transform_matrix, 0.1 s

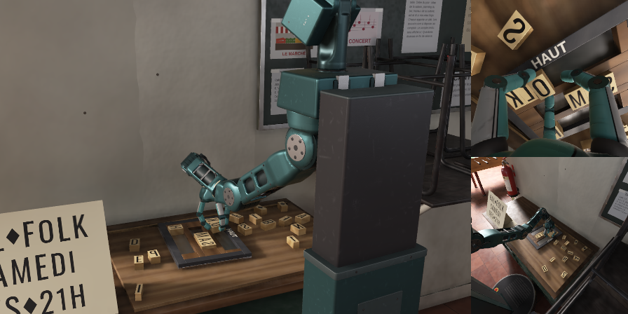R 611 -5 58, -13 -10 -99, -40 91 -4, 50, tips 0 -35 152, 26 15 151, -31 18 152. Base. Camera -847 669 765, 86 -43 -28, -45 -89 1
matrix: -0.905 -0.404 -0.133 0.611 -0.393 0.914 -0.102 -0.005 0.162 -0.040 -0.986 0.058; gripper: 0.050; thumb: 0.000 -0.035 0.152; index: 0.026 0.015 0.151; middle: -0.031 0.018 0.152
base: 0.000 0.000 0.000

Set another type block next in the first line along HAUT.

matrix: -0.906 -0.404 -0.128 0.611 -0.401 0.915 -0.048 -0.005 0.137 0.008 -0.991 0.057; gripper: 0.036; thumb: 0.000 -0.032 0.151; middle: -0.026 0.015 0.151
